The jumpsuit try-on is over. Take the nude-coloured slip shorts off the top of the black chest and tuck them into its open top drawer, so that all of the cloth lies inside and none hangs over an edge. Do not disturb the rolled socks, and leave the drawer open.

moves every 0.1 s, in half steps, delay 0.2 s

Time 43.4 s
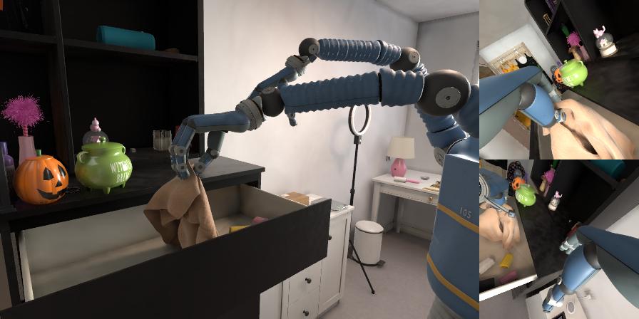C511 R533517538500600500401500510153t526483696i537667699m507668700r478668694e675454555 L464547446460591486586542529006t526447699i537416701m507415700r478417694e625491423

Lm501511495
hold
Lt504463487
hold
L504498497
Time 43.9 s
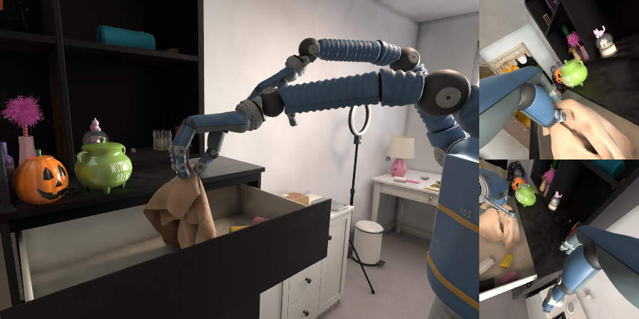C511 R533517538500600500401500510153t526483696i537667699m507668700r478668694e675454555 L464547446460591486586542529006t526447699i537416701m507415701r478417694e625491423

L501508492
L493522483498500502500
L485544472
L477562463499500504500
L474574458
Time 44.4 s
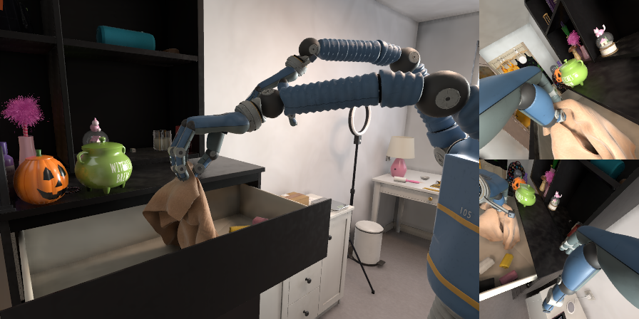C511 R533517538500600500401500510153t526483696i537667699m507668700r478668694e675454555 L463550445460591486586542529006t526447699i537416701m507415701r478417694e624494423

L473578454499500506500
L476580460
R506496499 L479578463
L484578470
L487574474499498504500
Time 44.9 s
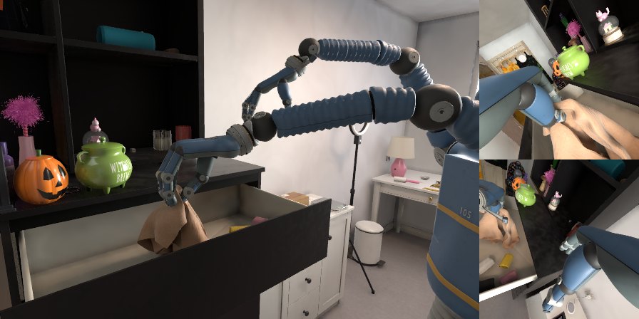C511 R533517538500600500401500510153t526483696i537667699m507668700r478668694e675454555 L456567436458590486585544529006t526447699i537416701m507415701r478417694e619503421

L490572479e467588498
L493570485e469588497
L494570487e471590495
L495570485e474588501
L496568487
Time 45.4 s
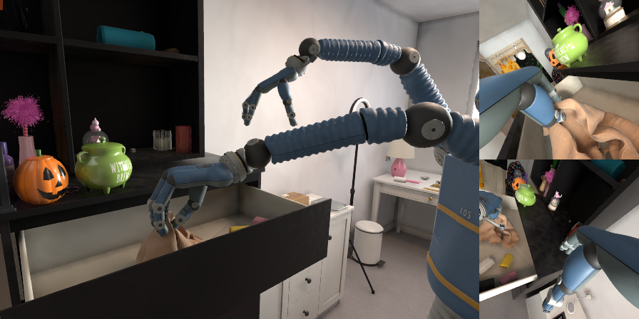C511 R533517538500600500401500511153t526483696i537667699m507668700r478668694e675455555 L452584431457589485584545529006t526447699i537416701m507415701r478417694e615514420

L498566488
L501556492
L503542493
L505522495
hold
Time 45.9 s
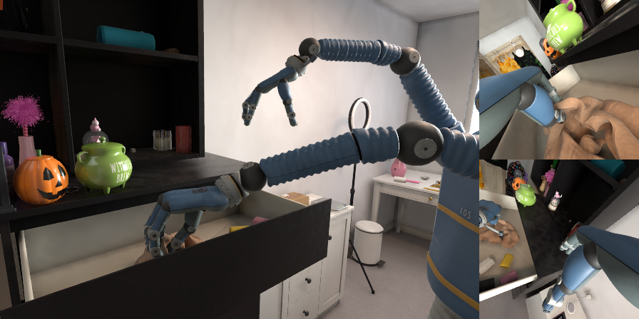C511 R533517538500600500401500510153t526483696i537667699m507668700r478668694e675454555 L449599428457589485584545529006t526447699i537416701m507415701r478417694e612523421

hold
hold
hold
hold
L511494502i498521491
L511492502t503476492i499505498m501500497r499492501
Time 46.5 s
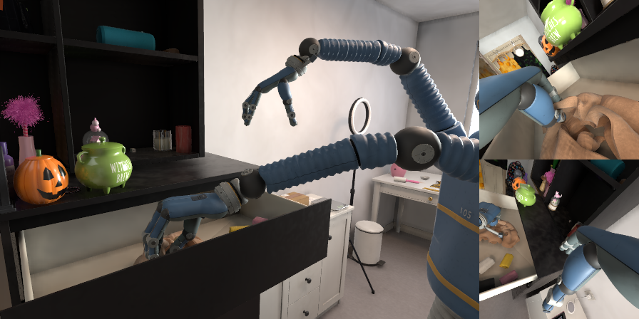C511 R533517538500600500401500510153t526483696i537667699m507668700r478668694e675454555 L449601427457589485584546529006t526447699i537416701m507415701r478417694e611525421

L511488502t501509500i501479502m500482500r499469502
L509488503t501535500i501454501m500453501r500452500
L508486501t501541500i500450497m500460500r502463499
L508486501t500535499i500462497m501475499r502482498
L510488500t500516499i500485498m500486498r501488498
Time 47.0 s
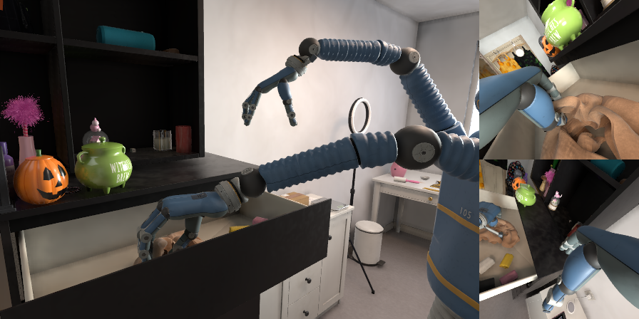C511 R533517538500600500401500510153t526483696i537667699m507668700r478668694e675454555 L449600427457589485584546529073t527474699i537377702m507376702r477374695e612524421

L511488502t500504499i500497499m500491499
L513482502
L513474504
L517458505
L520442509
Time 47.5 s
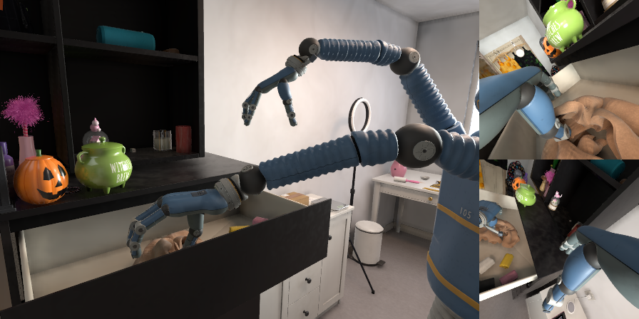C511 R533517538500600500401500510153t526483696i537667699m507668700r478668694e675454555 L449598427457589485584546529100t527488698i537362699m507362699r478362694e612523421

L524426510
L528416511
L534408510
L539398511e514456485
L547388512
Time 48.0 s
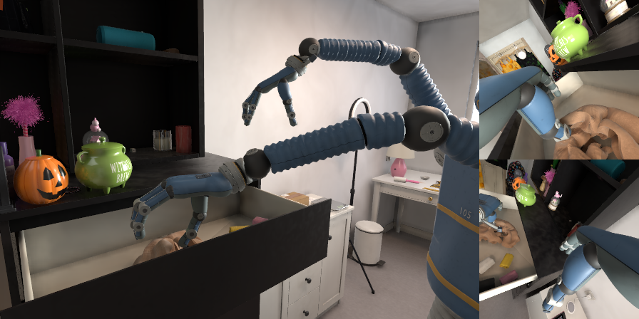C511 R533517538500600500401500510153t526483696i537667699m507668700r478668694e675454555 L453582429456589485584546529100t527488698i537362699m507362699r478362694e616509421

L553380511
L559374510
L559374512
L557378512
L553390511e522462478
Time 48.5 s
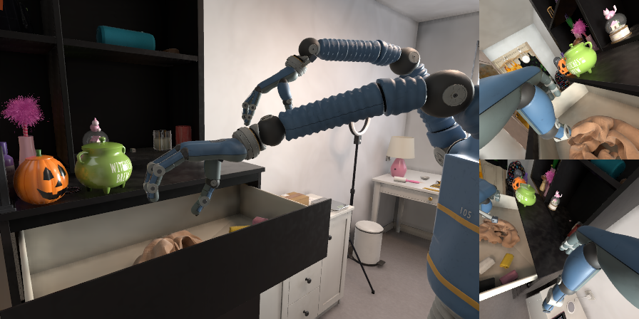C511 R533517538501600500401501510153t526483696i537667699m507668700r478668694e675454555 L463557430456588485583547529100t527488698i537362699m507362699r478362694e627488419

L542414507
L529440503
L516468501
hold
hold
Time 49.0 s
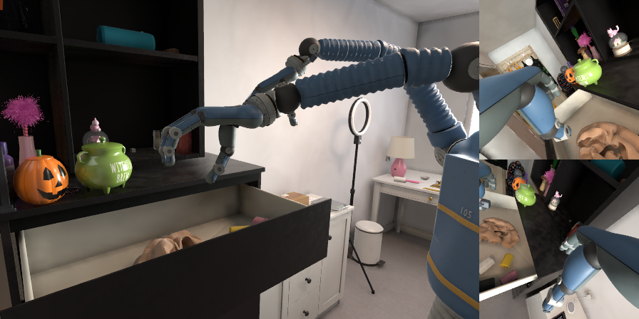C511 R533517538500600500401500510153t526483696i537667699m507668700r478668694e674455555 L471540432456589485584546529100t527488698i537362699m507362699r478362694e634478417

hold
hold
hold
hold
L506496501
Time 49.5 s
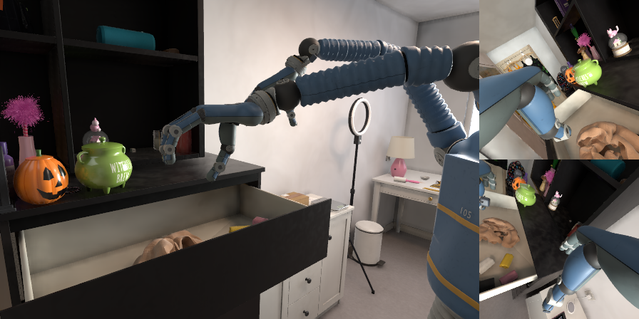C511 R533517538500600500401500510153t526483696i537667699m507668700r478668694e675454555 L471540432457589485584546529100t527488698i537362699m507362699r478362694e634477416

hold
hold
hold
hold
hold
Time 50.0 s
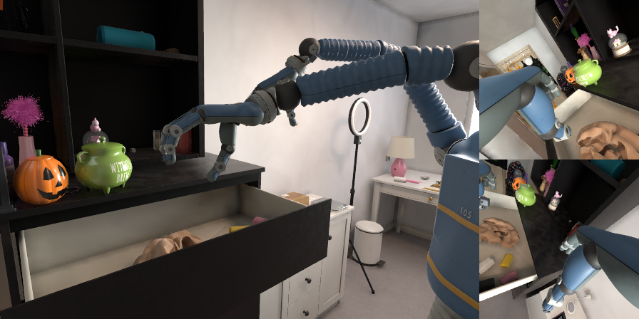C511 R533517538500600500401500510153t526483696i537667699m507668700r478668694e675454555 L471540432457589485584546529100t527488698i537362699m507362699r478362694e634477416

hold
hold
hold
hold
hold
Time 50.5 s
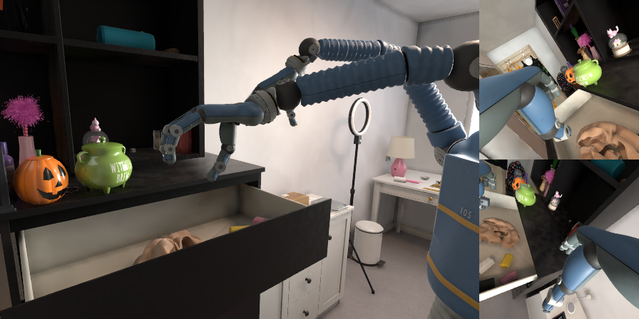C511 R533517538500600500401500510153t526483696i537667699m507668700r478668694e675454555 L471540432457589485584546529100t527488698i537362699m507362699r478362694e634477416

done
